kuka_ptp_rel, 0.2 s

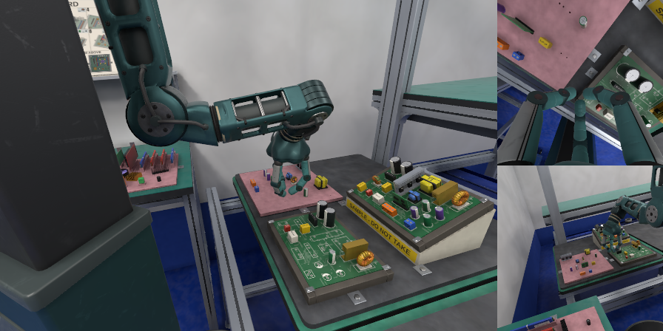R joints 55 -4 101 45 -102 88, 297 -160 36, 5 6 -100, -70 -71 -8, 13, tips 0 -16 151, 12 7 150, -12 7 151. Torso joints 828. Base. Camera -208 -304 334, 83 40 -40, 41 -91 -6

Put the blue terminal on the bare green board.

PTP_REL {A1 -13.76, A2 -0.01, A3 -0.20, A4 -1.87, A5 3.96, A6 2.59}
GRIP(21.3)
